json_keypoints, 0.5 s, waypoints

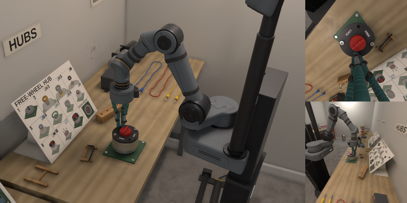R 444 174 108, 0 -1 -100, -19 98 -1, 12. Base. Camera -206 1168 1013, 38 -75 -55, -87 -49 7
{"arm": {"points": [444.5, 174.3, 227.7, 447.3, 158.1, 107.8, 441.4, 189.3, 107.6]}, "base": [0.0, 0.0, 0.000]}

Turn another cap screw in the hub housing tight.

{"arm": {"points": [443.6, 174.9, 228.8, 448.1, 151.3, 108.9, 438.9, 197.1, 108.6]}, "base": [0.0, 0.2, 0.000]}
